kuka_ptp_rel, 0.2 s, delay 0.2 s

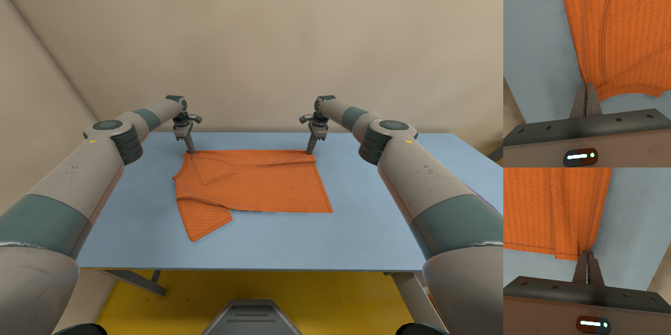R joints 84 19 -94 31 -88 79 -78, 831 -308 843, 3 0 -100, 100 1 3, 4. L joints 84 19 -95 30 93 -79 -79, 832 316 844, 4 0 -100, -100 0 -4, 4. Torso joints 689. Base. Head 0 45. Camera 140 0 1416, 70 0 -71, 0 -100 0

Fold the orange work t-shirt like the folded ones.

R: PTP_REL {A1 0.01, A2 -0.04, A3 -0.01, A4 0.03, A5 -0.01, A6 0.01, A7 0.07}
R: GRIP(1.8)
L: GRIP(0.0)
